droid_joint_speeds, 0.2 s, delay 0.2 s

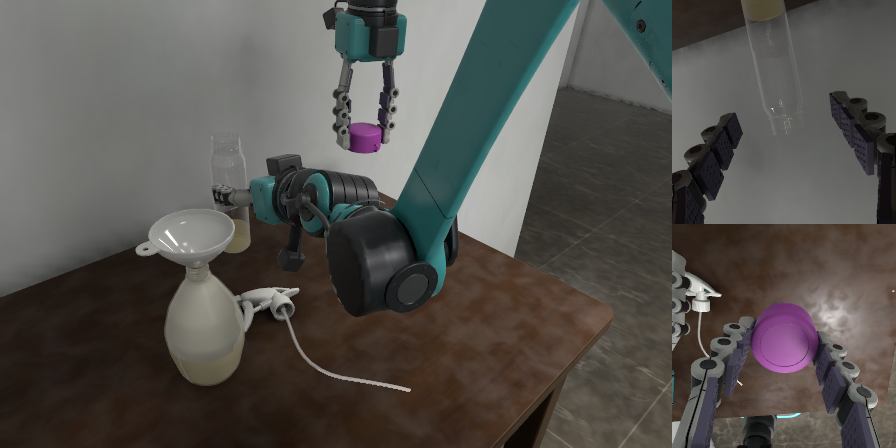R joints -1 44 110 0 90 -163, 686 -167 245, -1 1 -100, -28 -96 -1, 51. L joints -17 54 158 -18 21 20, 754 -14 177, 92 -17 -34, 18 98 0, 80. Torso joints 163. Camera 182 336 524, 63 -57 -52, -65 -76 3

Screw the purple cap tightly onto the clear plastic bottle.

[0.01, -0.07, -0.15, -0.02, -0.02, 0.01, 0.64, 0.00, 0.15, 0.03, 0.01, -0.05, 0.00, 0.31, 0.000]
